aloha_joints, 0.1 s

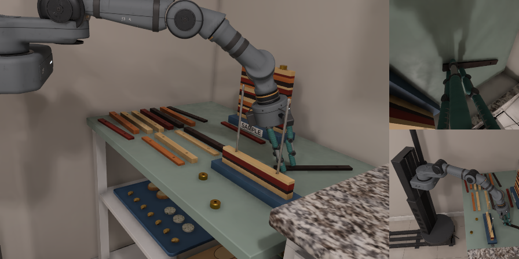R joints -6 15 85 42 -14 38 -151, 809 -96 21, 35 -10 -93, 68 71 18, 28. Torso joints 839. Base. Camera 312 -924 442, 24 91 -34, 97 -23 5
[-0.101, 0.268, 1.478, 0.735, -0.241, 0.655, -2.629, 0.22, 0.839, 0.000, 0.000, 0.000]

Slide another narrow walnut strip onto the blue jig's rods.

[-0.136, 0.290, 1.460, 0.764, -0.269, 0.655, -2.569, 0.21, 0.839, 0.000, 0.000, 0.000]
